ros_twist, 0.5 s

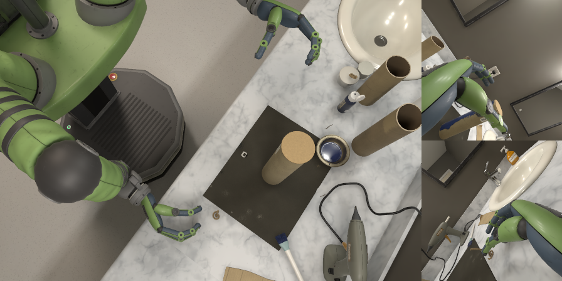R 635 -175 54, 82 55 -18, 55 -83 -5, 30, tips 15 19 147, 24 64 144, 6 64 144. L 611 206 356, 50 -86 9, -86 -50 1, 94, tips 15 14 145, 23 -95 144, 6 -96 144. Camera 702 -199 994, -16 23 -96, 82 58 0

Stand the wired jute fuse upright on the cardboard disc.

right_twist: {linear: {x: 0.007, y: -0.008, z: -0.011}, angular: {x: -0.05, y: -0.05, z: 0.01}}
right_gripper: {position: 0.030}
right_thumb: {thumb_x: 0.000, thumb_y: 0.000, thumb_z: 0.000}
right_index: {index_x: 0.000, index_y: 0.000, index_z: 0.000}
right_middle: {middle_x: 0.000, middle_y: 0.000, middle_z: 0.000}
left_twist: {linear: {x: 0.000, y: 0.000, z: 0.000}, angular: {x: 0.00, y: 0.00, z: 0.00}}
left_gripper: {position: 0.095}
left_thumb: {thumb_x: 0.000, thumb_y: 0.000, thumb_z: 0.000}
left_index: {index_x: 0.000, index_y: 0.000, index_z: 0.000}
left_middle: {middle_x: 0.000, middle_y: 0.000, middle_z: 0.000}
